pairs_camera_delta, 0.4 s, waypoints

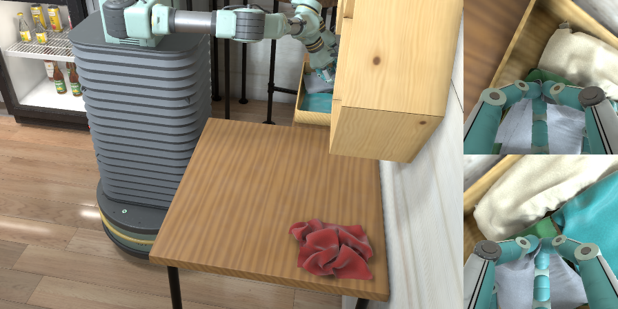R 363 -255 1606, 52 69 51, -81 58 5, 0, tips 0 -11 145, 5 4 143, -6 5 143. L 384 -320 1686, 49 79 38, 61 -1 -79, 1, tips 0 10 145, 6 -5 144, -6 -5 144. Base. Camera 846, 0 -79 -62

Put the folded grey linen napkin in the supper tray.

R: position x=+12 y=+13 z=+7 rotation rx=+0.1 ry=-1.5 rz=+1.1 grip=-1 thumb thumb_x=+0 thumb_y=+9 thumb_z=-5 index index_x=-9 index_y=-6 index_z=-7 middle middle_x=+9 middle_y=-7 middle_z=-6 | L: position x=+12 y=+13 z=+7 rotation rx=+0.4 ry=-1.2 rz=+1.4 grip=-1 thumb thumb_x=+0 thumb_y=-10 thumb_z=-5 index index_x=-10 index_y=+7 index_z=-6 middle middle_x=+9 middle_y=+7 middle_z=-6 | base forward=+0 left=+0 turn_left=+0.0
